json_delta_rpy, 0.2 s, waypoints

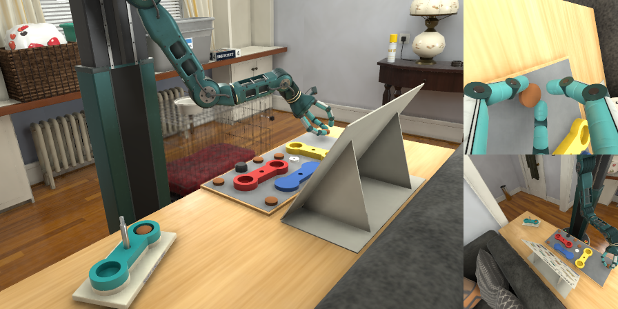R 411 472 52, 71 27 -65, 61 -70 37, 29, tips 0 -27 152, 15 9 149, -20 12 150. Base. Camera 1026 -680 490, -63 67 -38, 74 67 -5

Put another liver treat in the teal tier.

{"arm": {"position": {"x": 7.6, "y": -41.2, "z": 24.8}, "rotation": {"roll": -0.2, "pitch": 0.5, "yaw": -2.5}, "grip": 0.09, "thumb": {"thumb_x": 0.0, "thumb_y": 6.0, "thumb_z": -1.0}, "index": {"index_x": 1.0, "index_y": 0.0, "index_z": 1.0}, "middle": {"middle_x": 5.0, "middle_y": -3.0, "middle_z": -1.0}}}
